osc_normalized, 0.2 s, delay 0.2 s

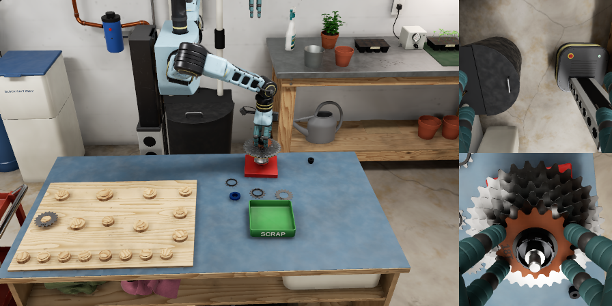R 386 -364 141, 0 0 -100, 22 97 0, 48, tips 18 -32 131, 19 32 131, -19 32 131, -19 -32 131. L 382 422 398, 0 0 -100, 0 -100 0, 112, tips 19 66 131, 19 -66 131, -19 -66 131, -19 66 131. Base. Camera 262 -1739 1031, 0 82 -57, 100 0 0

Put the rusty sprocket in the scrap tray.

[0.001, -0.011, 0.178, 0.000, 0.000, 0.000, 0.42, 0.000, 0.000, 0.000, 0.000, 0.000, 0.000, 0.000, 0.000, 0.000, 0.000, 0.006, -0.001, 0.000, 0.000, 0.000, 0.000, 0.000, 0.000, -1.00, 0.000, 0.000, 0.000, 0.000, 0.000, 0.000, 0.000, 0.000, 0.000, 0.000, 0.000, 0.000, 0.000, 0.000, 0.000]
